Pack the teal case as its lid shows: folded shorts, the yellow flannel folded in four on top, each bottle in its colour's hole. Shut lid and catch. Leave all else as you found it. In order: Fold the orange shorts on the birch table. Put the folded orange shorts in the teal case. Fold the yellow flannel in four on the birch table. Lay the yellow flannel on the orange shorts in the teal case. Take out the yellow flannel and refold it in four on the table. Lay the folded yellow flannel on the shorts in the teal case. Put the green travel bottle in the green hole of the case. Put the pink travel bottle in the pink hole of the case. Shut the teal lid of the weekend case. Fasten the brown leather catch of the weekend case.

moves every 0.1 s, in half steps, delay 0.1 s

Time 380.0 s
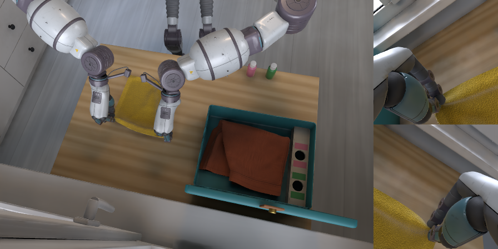C568 R414758358501600505471505404000t520548654i530566656m504560653e342657454 L469758344501600505515495599000t519442650i530437653m505432654e577683417

Lt507476489i500519491
hold
Li495515492m501512494
Lt506476488i498518491m501513494
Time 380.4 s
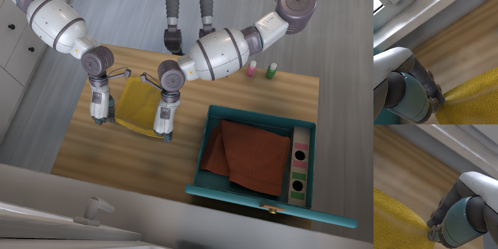C568 R414758358501600505471505404000t520548654i530566656m504560653e342657454 L469758344501600505515495599000t519442650i531437653m505432654e577683417

hold
hold
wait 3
R501488506500502500500 L502490504498504501500
R503476514500504500500 L504478507498508501500
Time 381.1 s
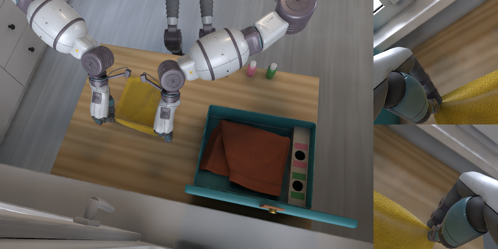C568 R414758358501600505471505404000t520548654i530566656m504560653e342657454 L469758344501600505515495599000t517443650i526435653m504432654e577683417

R508460525498506501500 L505460511498510501500
R511452530498506501500 L507450514498514501500
R515444533498508501500e490478516 L508446516498516501500e530468507
R515444533498508501500e493476513 L510448515498516501500e530466507
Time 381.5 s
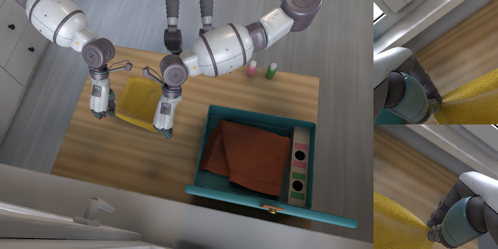C568 R416751362501600504468504405000t520548654i530566656m504560654e340655457 L470751346501600503522496598000t517443650i526435653m504432654e581680418

R517448534498508501500e495476512 L509448513498516501500e529470508
R517450534498508501500e496480509 L511450512498516501500e529472508
R517448534498508501500e499478507 L510448511496516502500
R518448536498508501500 L509450513498518501500
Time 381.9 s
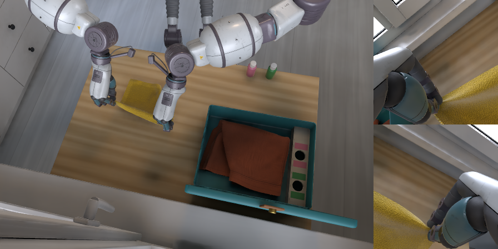C568 R419740369501600501463502407000t520548654i530566656m504560654e339651460 L472740349500600501533498594000t517443650i526435653m504432654e587674419

R518450536499510503500 L511448512498518501500
R520450535501512502500 L511448512500516500500
R524450533500514500500 L514452509500514500500
R525450532500514500500e510470493 L514450509500514500500
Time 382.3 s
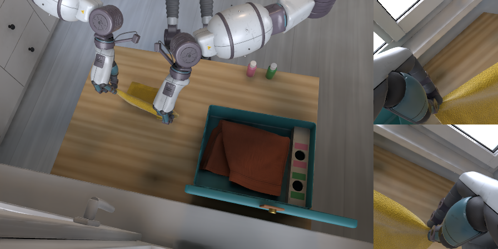C568 R423730376500600500456500410000t520548654i530566656m504560654e339647461 L474730352500600500544500590000t517443650i526436653m504432654e592669421

R525452532503514501500 L514450509500514500500
R527450531503514501500 L514450509500514500500e521470510
R530452532503514501500 L515452508501516502500
R530454532501516502500 L515454508502516499500
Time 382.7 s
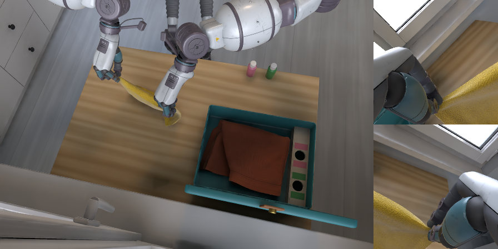C568 R428719383501600500447500415000t520548654i530565656m504560654e341642459 L477720353500600499553501585000t516443650i527436653m504432655e597664423

R533458535501516502500 L517458507502514499500
R538460534500516500500 L516458505500514500500
R541466535502516499500e533468472 L519464506500518500500
R543470536503518501500 L519470506500520500500
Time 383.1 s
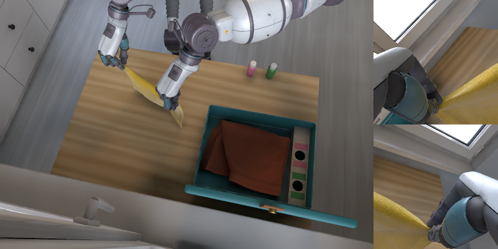C568 R434711390500600499438500421000t520548654i530565656m504560654e346637455 L480711355500600500561500579000t516443650i527436653m504432655e601660425

R546474537503522501500 L519474506500522500500
R548478536501524502500 L518480504500524500500
R551484534500524500500e560464456 L517482503500524500500
R553486533502524499500e572442461 L517486503503522501500
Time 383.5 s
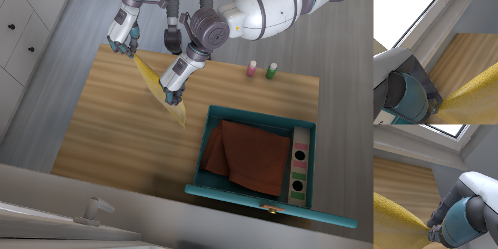C568 R442705396500600500429500430000t520548654i530565656m504560654e355631447 L483706356500600499571500570000t516443650i527436653m504431655e604659427

R555486533503524501500e573440463 L515488503503522501500
R555490533503522501500e575446466 L516492505500522500500
R547496525502518499500e564450476 L513494503500518500500
R531498518502512499500e549460486 L509496500500514500500
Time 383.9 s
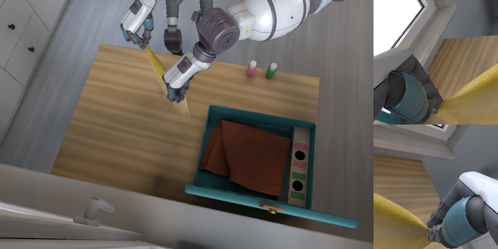C568 R455702404500600500417500444000t520548654i530565656m504560654e369620440 L487703357500600500583500556000t516443650i527436653m504431655e606660429

R516498510
R505500504501502502500
hold
L500500500
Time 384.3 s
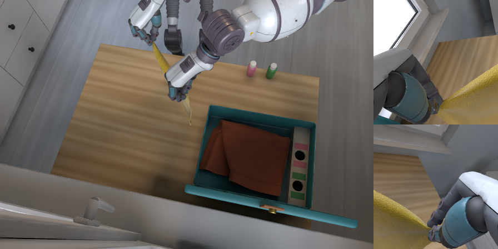C568 R459702407500600500414500449000t520548654i530565656m504560654e376615437 L488702357500600500586500550000t516443650i527436653m504431655e607661429

hold
hold
hold
hold
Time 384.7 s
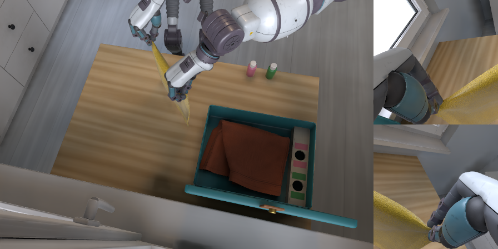C568 R459702407500600500414500449000t520548654i530565656m504560654e376615437 L488702357500600500586500551000t516443650i527436653m504431655e607661429

hold
hold
hold
hold
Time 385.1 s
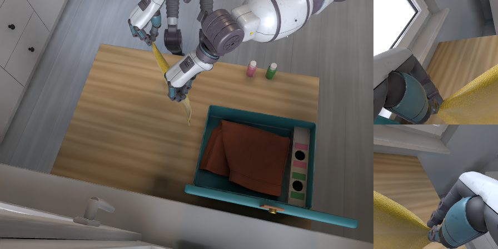C568 R459702407500600500414500449000t520548654i530565656m504560654e376615437 L488702357500600500586500551000t516443650i527436653m504431655e607661429

hold
hold
hold
hold
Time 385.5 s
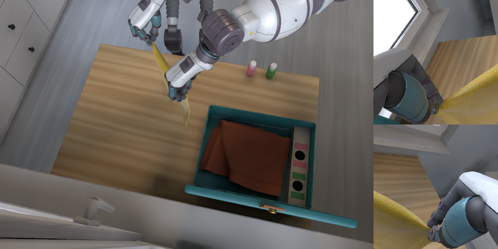C568 R459702407500600500414500449000t520548654i530565656m504560654e376615437 L488702357500600500586500551000t516443650i527436653m504431655e607661429

hold
hold
hold
hold
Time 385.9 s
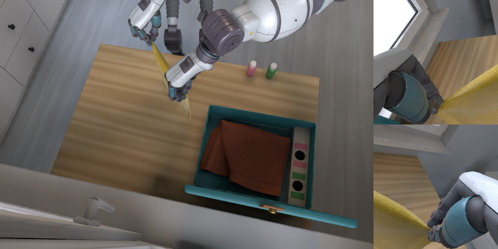C568 R459702407500600500414500449000t520548654i530565656m504560654e376615437 L488702357500600500586500551000t516443650i527436653m504431655e607661429

hold
hold
hold
hold
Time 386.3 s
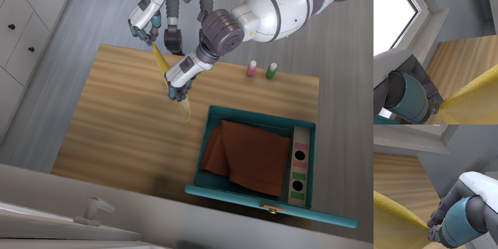C568 R459702407500600500414500449000t520548654i530565656m504560654e376615437 L488702357500600500586500551000t516443650i527436653m504431655e607661429

hold
hold
hold
hold
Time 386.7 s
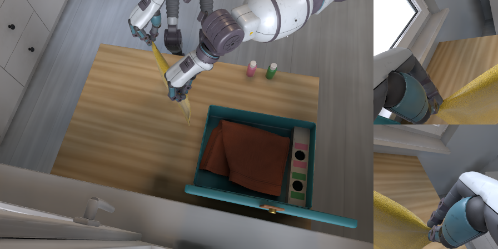C568 R459702407500600500414500449000t520548654i530565656m504560654e376615437 L488702357500600500586500551000t516443650i527436653m504431655e607661429

hold
hold
hold
hold
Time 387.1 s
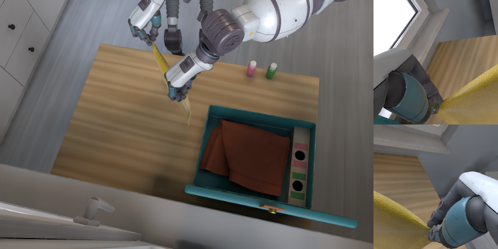C568 R459702407500600500414500449000t520548654i530565656m504560654e376615437 L488702357500600500586500551000t516443650i527436653m504431655e607661429

hold
hold
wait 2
R500510500 L500510500
R499520498 L500522500
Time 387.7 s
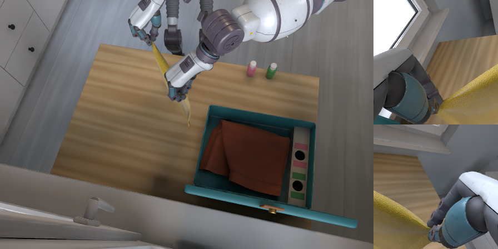C568 R459702407500600500414500449000t520548654i530565656m504560654e376615437 L488702357500600500586500551000t516443650i527436653m504431655e607661429

R496536497501500497500 L499536498e500510500
R492540493 L494540496
R477536487 L480536488499500498500
R465524480 L466526482
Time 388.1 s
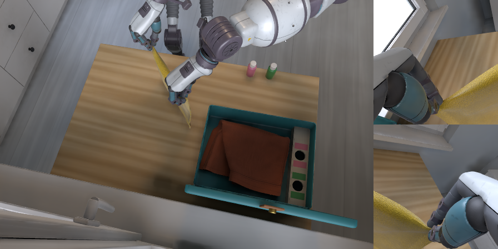C568 R458709406501600500414501449000t520548654i530565656m504560654e375619436 L487709357500600500586500551000t516443650i527436653m504431655e607663429

R457518477 L456516475
R457518477 L456514475
R458516475e470510520 L458516475
R458514475 L459516476e460502480
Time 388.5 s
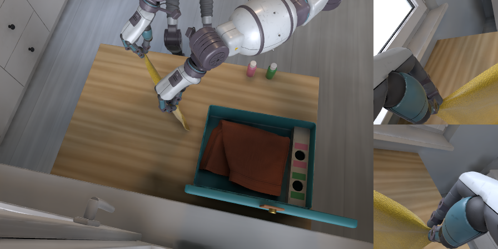C568 R450713401501600501414501449000t520548654i530565656m504560654e368623438 L478713352501600500586499551000t516443650i527436653m504431655e599665424

R459514476 L460516475e458502479
R459514476 L458514475e456502480
R457520477 L459520476
R459520476 L459520476
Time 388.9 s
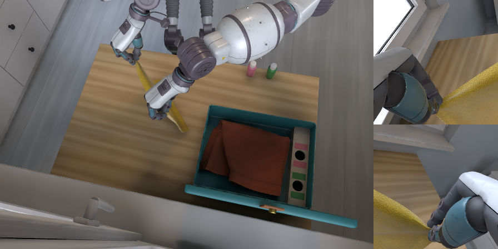C568 R441716396501600501414501449000t520548654i530565656m504560654e362625443 L470716347501600500586499551000t516443650i527436653m504431655e590666420

R461524477 L461524477
R461524477 L461524477
R462526479 L464526478
R462526479498500501500e481516512 L462526479
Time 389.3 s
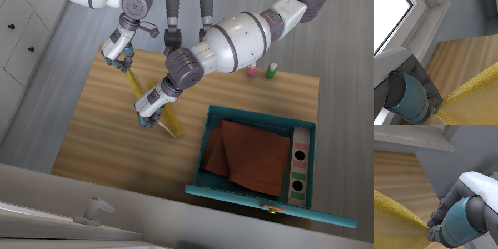C568 R433721391501600501414501449000t520548654i530565656m504560654e357629446 L462721342500600500586499551000t516443650i527436653m504431655e581669417

R462528479e484510513 L464528478
R464528478 L464530478e455510487
R465532480 L465534480
R465530480 L465528480
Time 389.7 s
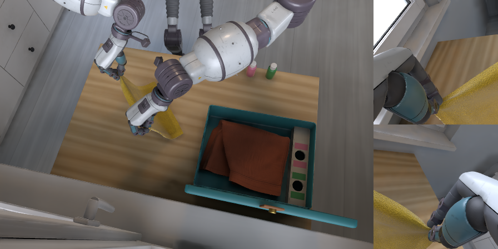C568 R426727387500600500414501449000t520548654i530565656m504560654e353632448 L455727338501600501586499551000t516443650i527436653m504431655e572672414

R466534482 L466534482
R468532481 L468534481
R466532482 L468532481
R466534482 L468534481
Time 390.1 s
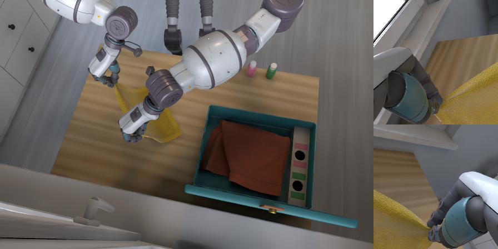C568 R419734383500600500414501449000t520548654i530565656m504560654e350636450 L448734334500600500586499551000t516443650i527436653m504431655e564675412

R468534481 L467532479
R468534481e486530507 L468534481e455514496
R468534481e480542510 L468536481e453514497
R466534482 L469536482e454516499
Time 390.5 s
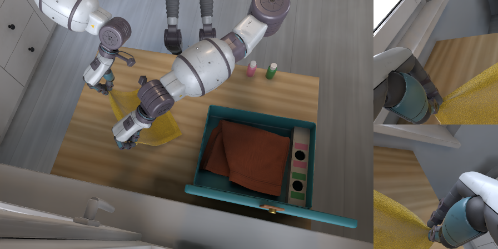C568 R412741379500600500414501449000t520548654i530565656m504560654e347641451 L441741330500600500586499551000t516443650i527436653m504431655e554679411

R469536482 L467536483e453520500
R469534482 L470534482e454518501
R477528485 L477530485
R481522489 L483520489
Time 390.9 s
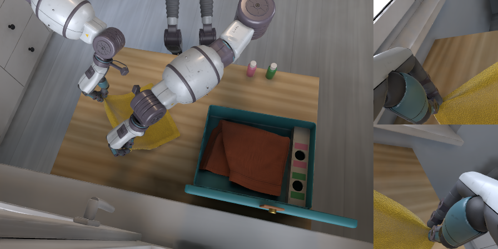C568 R405748375500600500414501449000t520548654i530565656m504560654e345647453 L435748326500600501586500551000t516443650i527436653m504431655e544683411

L492510493
R497504499
hold
hold
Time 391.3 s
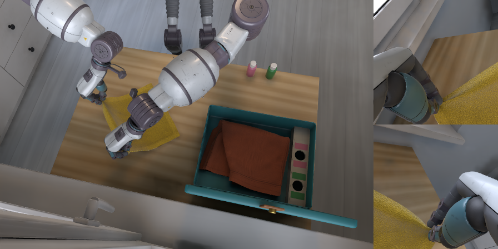C568 R404750374501600500414501449000t520548654i530565656m504560654e344649453 L433750325500600500586500551000t516443650i527436653m504431655e540684412

L500500500
hold
hold
R507496505 L506496504
R517492511499500503500 L513492507499502503500
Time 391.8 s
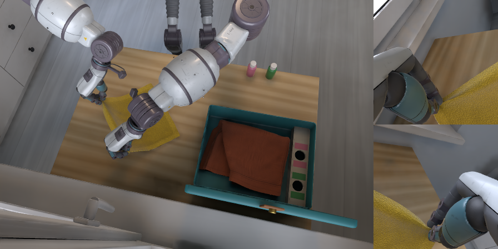C568 R404750374500600500414500449000t520548654i530565656m504560654e344649453 L433750325500600500586500551000t516443650i527436653m504431655e540684412

R527490518497502504500 L523488510497502504500
R536490522498502505500 L530488514498502505500
R540494525498500505500 L536492518496500506500
R542498525496500506500e525496474 L537496519496500506500
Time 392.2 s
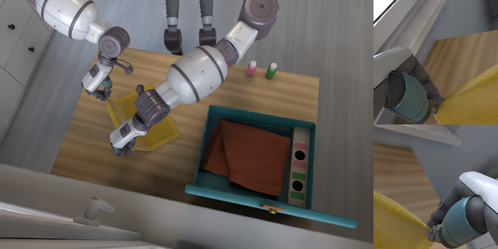C568 R410748378498600499413497450000t520548654i530565656m504560654e346648451 L438748328498600499587503550000t516443650i527436653m504431655e548684412

R542500525496500506500e529494469 L540500522496500506500e566502506
R541500524497500508500e531494468 L541500524496500506500e564502507
R541500524499500507500e531498468 L544502525496500506500e566506511
R540502525499500507500e531500468 L542504525496500506500e564510515
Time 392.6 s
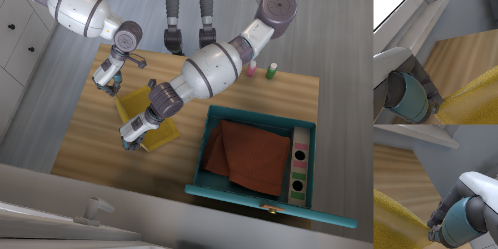C568 R418748383493600496414492450000t520548654i530565656m504560654e351647445 L445747332493600495586508550000t516443650i527436653m504431655e561685413

R540506525496500506500e533502467 L541506524499500507500e560512516
R539510523496500506500 L541510524497502508500e558514517
R539516523496500506500 L540518522496502506500
R538518521497502508500 L538520521496500506500
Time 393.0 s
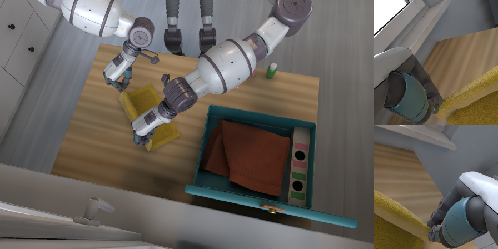C568 R426749387489599493414487450000t520548654i530565656m504560654e358648439 L453749337488599493586514549000t516443650i527436653m504431655e574687417

R538524521497502508500 L536524522496500506500
R535526520496500506500 L538526521497500508500
R535528520496500506500e543520466 L537528519497500508500
R532530519496500506500e548520466 L534530518497500508500
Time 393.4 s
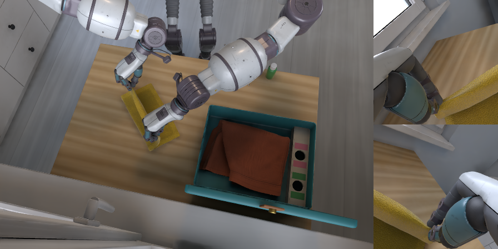C568 R432753391484598491415482451000t520548654i530565656m504560654e366652432 L460753341484598490585518549000t516443650i527436653m504431655e585691421

R531532518497500508500 L530532518496500506500
R529532517497500508500 L531534516496500506500
R529534517496500506500 L527536518496500506500
R526534516496500505500 L528536515496500506500
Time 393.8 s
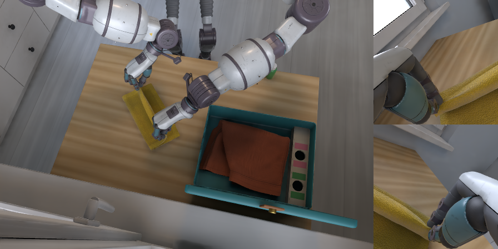C568 R439760395479597488416476452000t520548654i530565656m504560654e376656425 L467760344479597488584524549000t516443650i527436653m504431655e592696426

R520530512497500504500 L521530514e522514516
R515522508499500503500 L515522508497500504500e514506511
R507512505499500503500 Le507502505
hold
